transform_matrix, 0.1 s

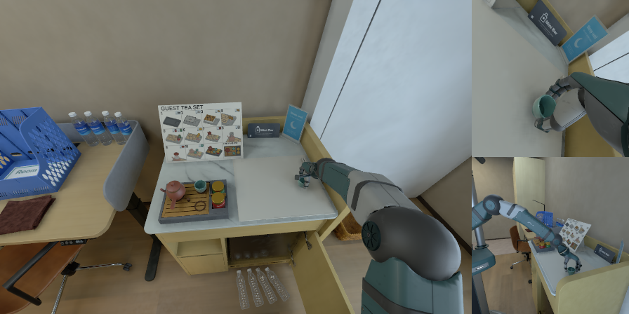R 511 525 42, 5 -4 -100, 59 81 0, 52, tips 15 13 125, 24 80 125, 7 80 125. Base. Head 60 45. Camera -19 244 695, 35 62 -70, 87 -50 0
matrix: -0.803 0.593 0.054 0.511 0.592 0.805 -0.043 0.525 -0.069 -0.002 -0.998 0.042; gripper: 0.052; thumb: 0.015 0.013 0.125; index: 0.024 0.080 0.125; middle: 0.007 0.080 0.125
base: 0.000 0.000 0.000
head: 1.049 0.779

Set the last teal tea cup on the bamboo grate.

matrix: -0.804 0.592 0.054 0.511 0.591 0.806 -0.041 0.525 -0.068 -0.001 -0.998 0.042; gripper: 0.044; thumb: 0.015 0.017 0.125; index: 0.024 0.075 0.125; middle: 0.007 0.075 0.125
head: 1.047 0.779
